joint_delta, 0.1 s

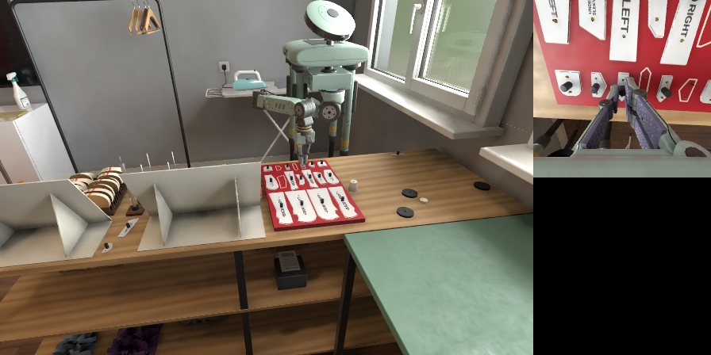R joints 108 96 -76 140 -75 95 28, 467 -180 49, 0 0 -100, 11 -99 0, 9. Torso joints 553. Base. Camera 1706 -427 666, -87 5 -49, 8 100 -4

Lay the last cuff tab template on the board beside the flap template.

R501497492503491496501491 B500500500
